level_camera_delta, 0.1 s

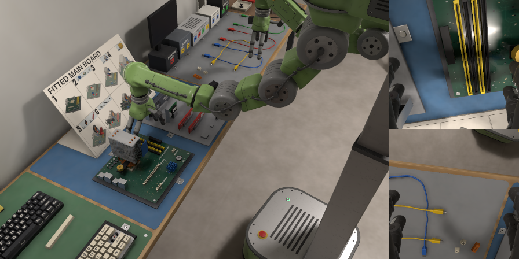R 263 771 1322, 0 100 0, -32 0 -95, 126, tips 18 -74 147, 18 74 147, -18 74 147, -18 -74 147. L -196 880 919, 0 100 0, -63 0 -77, 126, tips 18 74 147, 18 -74 147, -18 -74 146, -18 74 147. Base. Camera 930, -1 69 72, 100 2 0

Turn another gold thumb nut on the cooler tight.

R500500500 L521501486500500500500t500500500i500499500m500500500 B500500499
